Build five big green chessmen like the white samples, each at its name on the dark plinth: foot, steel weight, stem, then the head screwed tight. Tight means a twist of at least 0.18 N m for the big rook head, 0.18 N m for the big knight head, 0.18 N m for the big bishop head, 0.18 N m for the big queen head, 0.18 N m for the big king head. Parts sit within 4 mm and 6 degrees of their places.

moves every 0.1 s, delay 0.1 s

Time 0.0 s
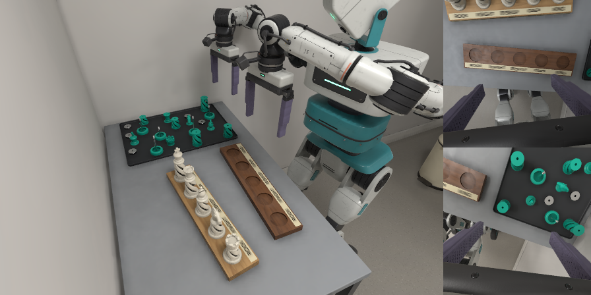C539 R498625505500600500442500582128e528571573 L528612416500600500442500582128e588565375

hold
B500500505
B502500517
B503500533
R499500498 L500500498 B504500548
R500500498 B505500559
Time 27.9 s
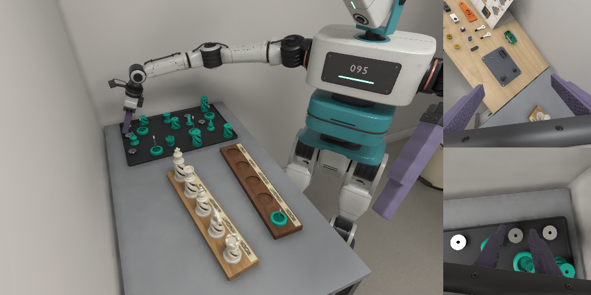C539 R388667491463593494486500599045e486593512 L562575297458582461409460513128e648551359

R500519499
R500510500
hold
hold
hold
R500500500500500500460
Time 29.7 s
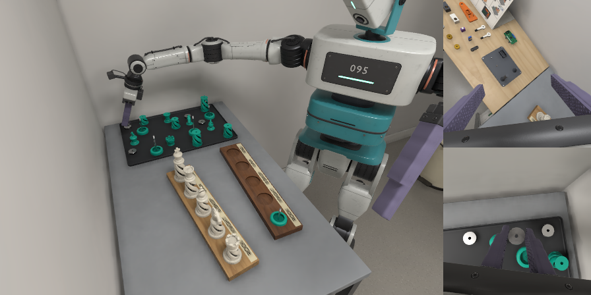C539 R391655488463593494484500599032e487590516 L562575297458582461409460513128e648551359

R539493469500491500500
R543497466499490499500
R544498465499491499500
R543498464500491499500
R543498464500491498500
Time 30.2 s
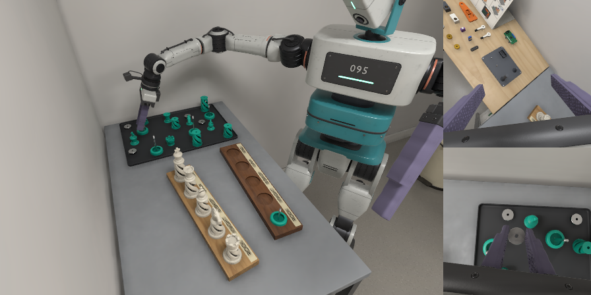C539 R414651471463592489469499595032e492584530 L562575297458582461409460513128e648551359

R543498465500491499500
R543498465499491499500
R543498464499491499500
R543498464500491499500
R544498465500491499500
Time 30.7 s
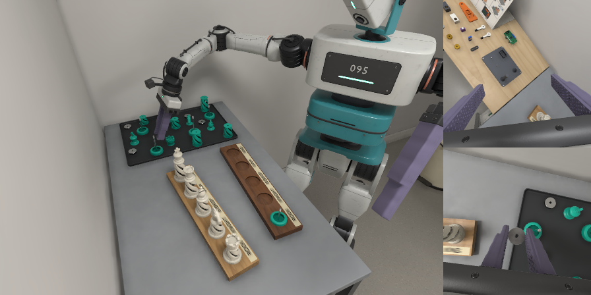C539 R438650452466593482453500588032e493582532 L562575297458582461409460513128e648551359

R543497465500491499500
R543497465500491499500
R542497465500491500500e491506482 Le500500501
R542497465500491500500
R543496465499491500500
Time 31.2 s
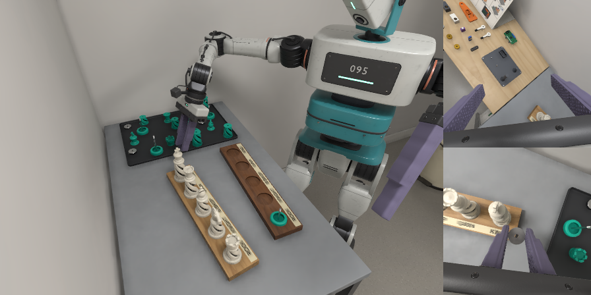C539 R461648433470593477439499579032e489586524 L562575297458582461409460513128e648551359

R544498466500491499500
R543497465500491499500
R543497465500492499500
R543497466500492500500
R543497466499491500500
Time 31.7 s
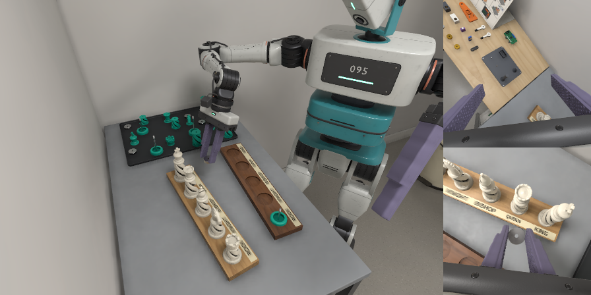C539 R486647414475593473427500568032e484591507 L562575297458582461409460513128e648551359

R543497465499491500500
R543497466500491500500
R542496466500491499500e504504453
R543497466500491499500e506500454
R543497466499491500500
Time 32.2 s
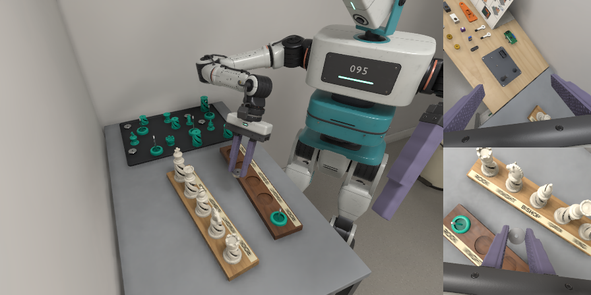C539 R510645396480593469416500555032e484595482 L562575297458582461409460513128e648551359

R543497466499491500500
R541496467500491500500
R539498469500490500500
R534507474499492499500
R526516479499495499500
